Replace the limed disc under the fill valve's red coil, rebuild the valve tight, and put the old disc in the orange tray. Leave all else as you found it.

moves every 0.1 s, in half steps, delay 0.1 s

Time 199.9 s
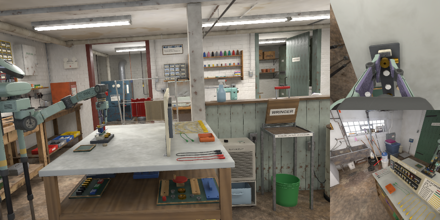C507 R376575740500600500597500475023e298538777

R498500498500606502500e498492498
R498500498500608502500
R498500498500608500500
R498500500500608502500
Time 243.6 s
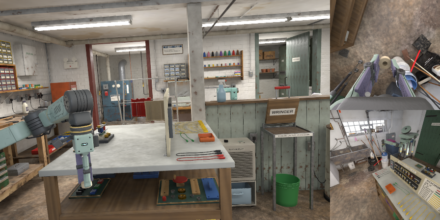C507 R432572443500600500543500410029e371534506

hold
B500498500
hold
hold
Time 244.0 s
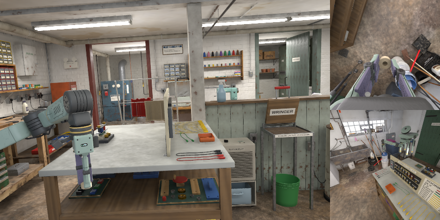C507 R432572442500600500543500410029e371534504

hold
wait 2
B503500500
B507499500
B512498500
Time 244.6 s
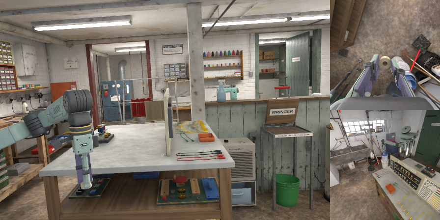C507 R432572442500600500543500410029e371534504

B516498500
B521498500
B525497500
B528496500
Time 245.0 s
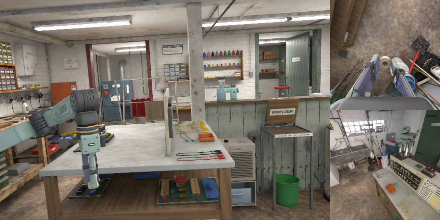C507 R439572442500600500543500410029e378534504

B532496500
B536496500
B540496500
B544495500
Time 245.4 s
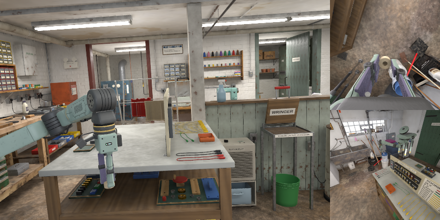C507 R452572441500600500543500410029e391534503

B548494500
B550494500
B554494500
B556493501
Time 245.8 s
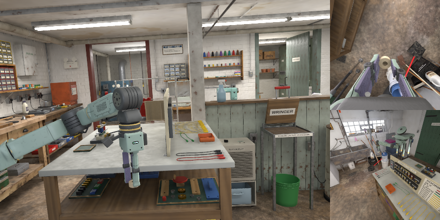C507 R473571439500600500543500410029e412534501

B560493501
B562493500
B564492500
B566492500
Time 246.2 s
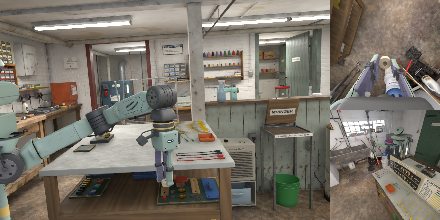C507 R498572437500600500543500410029e437534499

B570492500
B571492500
B572491500
B572491500
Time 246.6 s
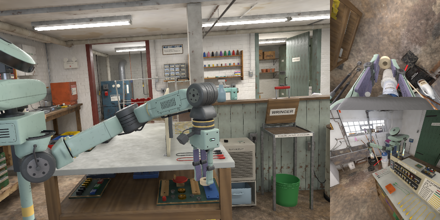C507 R528572435500600500543500410029e467534497

B574491500
B576491501
B575491501
B575491500
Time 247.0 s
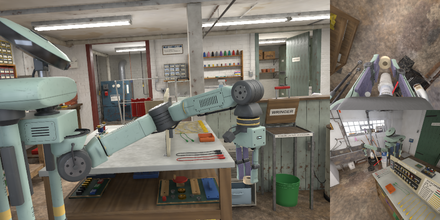C507 R560572433500600500543500410029e499534495

B576491500
B576491500
B576491500
B575492500
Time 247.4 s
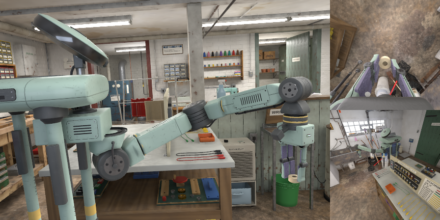C507 R593572431500600500543500410029e531534492

B573492500
B574491500
B572491500
B570492500
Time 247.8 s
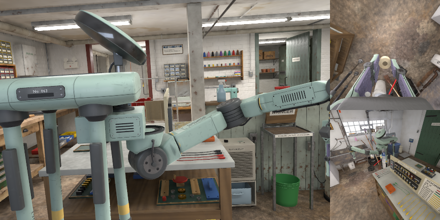C507 R625572429500600500543500410029e564534490

B567492500
B565492501
B563493501
B562493500
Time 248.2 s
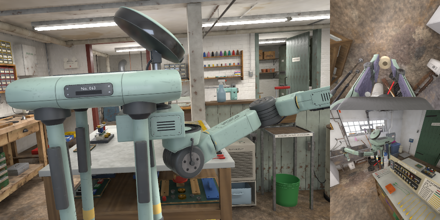C507 R655572426500600500543500410029e593534488

B558493500
B556493500
B552494500
B550494500
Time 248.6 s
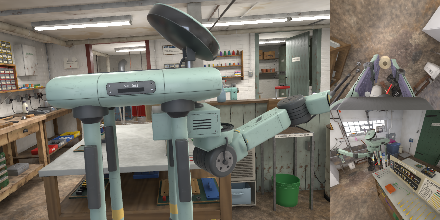C507 R680572425500600500543500410029e619534486

B546495500
B543495500
B539495500
B536496500
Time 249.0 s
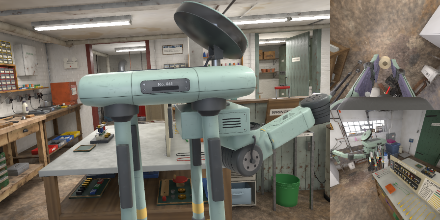C507 R700572423500600500543500410029e639534485

B532496500
B527497500
B523497500
B519498500
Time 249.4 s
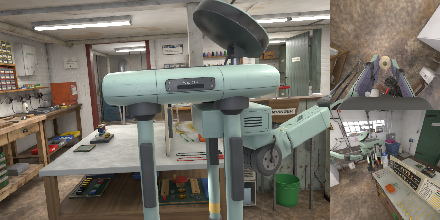C507 R715572422500600500543500410029e653534484

B514498500
B510499500
B506499500
B503500501
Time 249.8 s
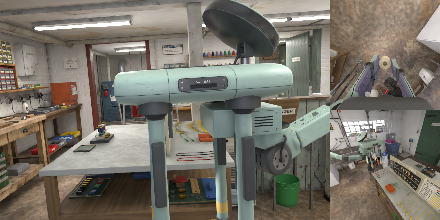C507 R721572422500600500543500410029e660534484

B502499504
B503497509
B506494514
B509493520
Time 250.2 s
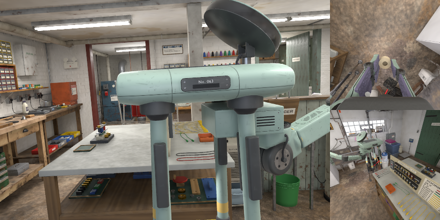C507 R723572424500600500544500410029e660534485

B511491526
B513489531
B515488536
B517486541
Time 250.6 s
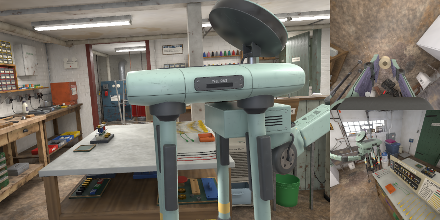C507 R729572435500600500551500414029e662534491

B519484546
B522483551
B523482554
B525480559
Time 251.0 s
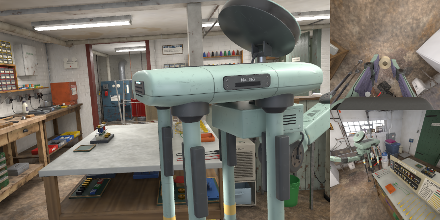C507 R738572457500600500562500422029e665534504

B526479563
B528478566
B530477570
B531477573
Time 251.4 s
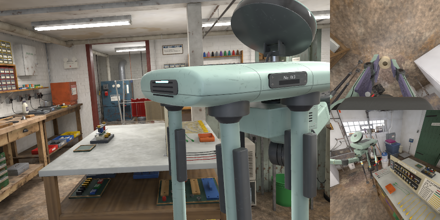C507 R746572489500600500576500435029e665534521

B532476575
B533475577
B535473581
B535473581
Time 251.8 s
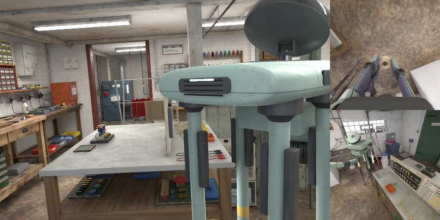C507 R747572529500600500588500453029e661534542

B536473584
B537473585
B536473584
B537472586
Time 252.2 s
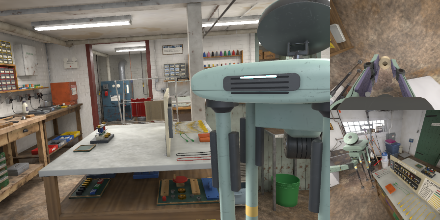C507 R738572571500600500597500476029e652534563

B536473584
B537473585
B536473584
B535473582
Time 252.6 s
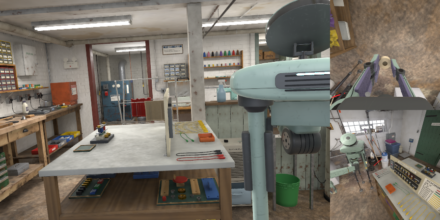C507 R719572611500600500600500501029e637534582

B534474578
B533475577
B532476575
B531476574
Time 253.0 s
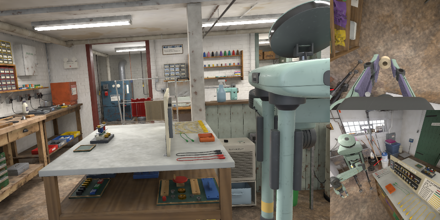C507 R691572643500600500597500525029e619534595

B530477571
B528479565
B526480561
B525480558
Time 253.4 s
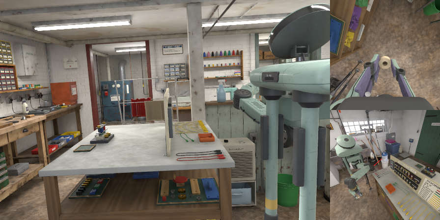C507 R661572666500600500589500545029e601534603

B523481555
B521483551
B519485546
B517486540
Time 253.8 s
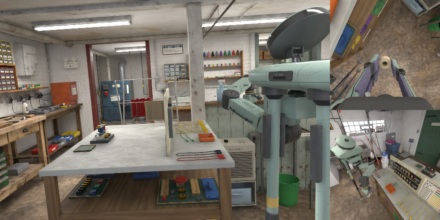C507 R635572679500600500581500559029e586534607

B515488535
B512490530
B510492525
B508493519
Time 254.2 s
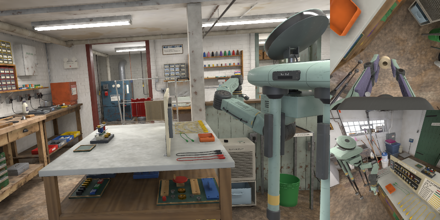C507 R617572684500600500574500567029e575534608

B506495514
B503497508
hold
hold
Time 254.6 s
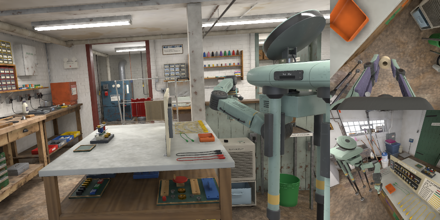C507 R609572686500600500571500571029e571534608

hold
hold
hold
R490502499500494500500
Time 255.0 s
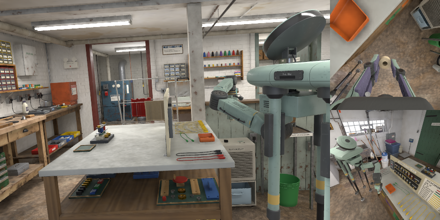C507 R609572686500600500571500571029e571534608

R475506497500488500500
R451514495500480500500
R430518493500472500500
R418522493500470500500
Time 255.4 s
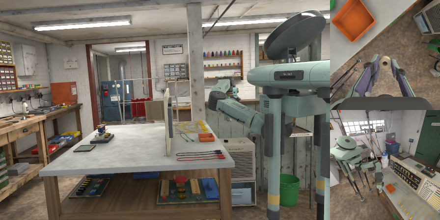C507 R602574685500600500563500578029e568535606

R412522492500470500500
R412522492500470500500
R412524492500470500500
R414526492500470502500
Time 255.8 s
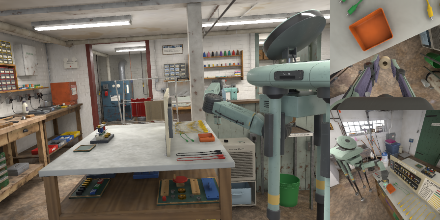C507 R583579684500600500543500590029e561537600

R418530493500472502500
R428542494500472500500
R441552496500470500500
R464546499500476502500
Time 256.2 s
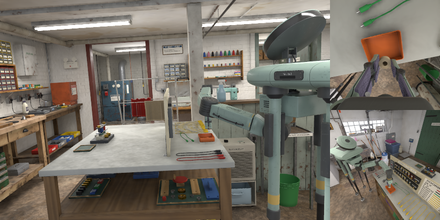C507 R567587682501600500523500597029e555541595

R482528500500484502500
R494514501
R498504500
hold
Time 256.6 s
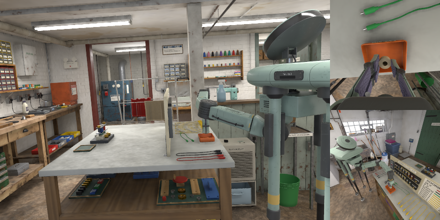C507 R563592682500600500513500599029e553544593

hold
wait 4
R500512500
R500526500
R498540500
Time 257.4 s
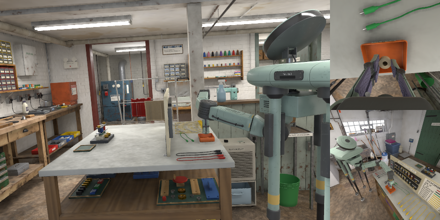C507 R563594682500600500513500599029e553544593

R498544500
R500536500
R500520500
hold
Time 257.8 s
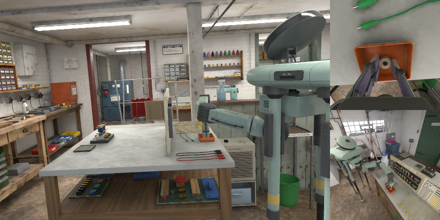C507 R563602682500600500513500599029e552548593

R500502500
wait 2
R500502500500498498516
hold
R500500500500500500500
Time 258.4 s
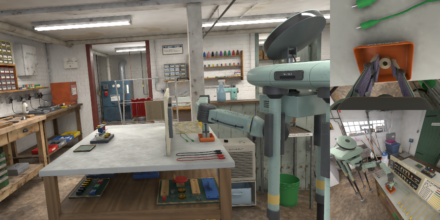C507 R563602682500600500513500599031e551549593

hold
hold
hold
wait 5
R500488500
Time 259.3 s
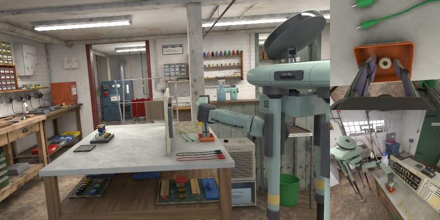C507 R563602682500600500513500599045e551549593

R500474500
R500452500
R502434500
R511418494
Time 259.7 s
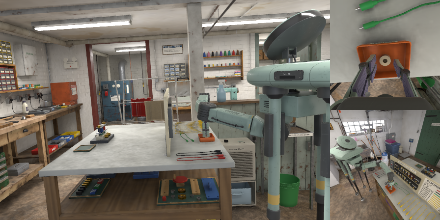C507 R563597682500600500513500599045e552546593

R522412485
R537418475
R554426464
R563436459
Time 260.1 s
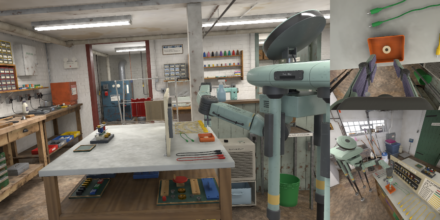C507 R568579679500600500513500599045e554537592

R565438457
R563442459
R557448462
R543464472
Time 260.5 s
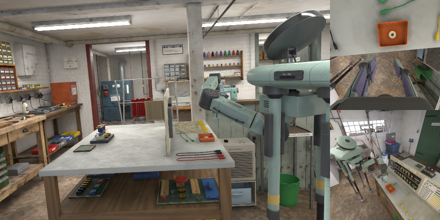C507 R581565670500600500513500599045e555529588

R524480485
R511490494
hold
hold
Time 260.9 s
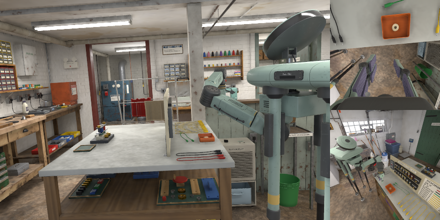C507 R587560666500600500513500599045e556526586

hold
hold
hold
hold
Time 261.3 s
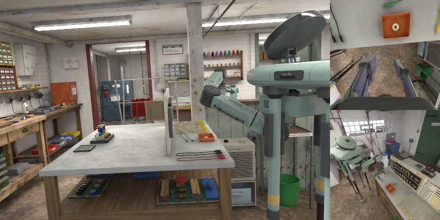C507 R588560666500600500513500599045e556526586

hold
hold
hold
hold
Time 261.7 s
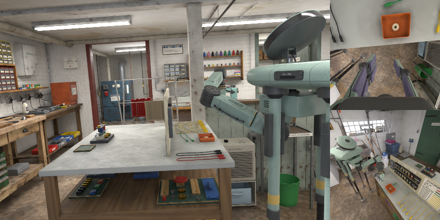C507 R588560666500600500513500599045e556526587

done
